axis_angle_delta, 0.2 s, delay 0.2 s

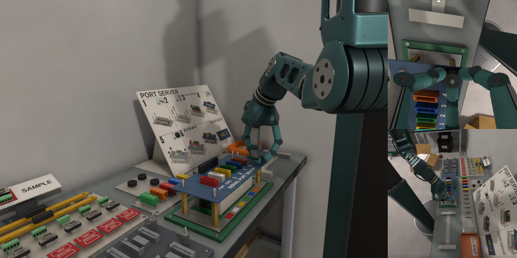R 13 -274 90, 0 1 -100, -17 99 1, 22, tips 0 -20 151, 17 10 151, -16 9 152. Base. Camera 415 270 320, -35 -91 -22, -93 37 -3

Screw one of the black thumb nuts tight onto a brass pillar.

position: 0.0 0.1 0.0; rotation: -0.02 0.02 1.00 19.2; gripper: 2.6; thumb: 0.0 -0.1 0.0; index: 0.1 0.1 0.0; middle: -0.2 0.1 0.0
base: 0.0 0.0 0.0
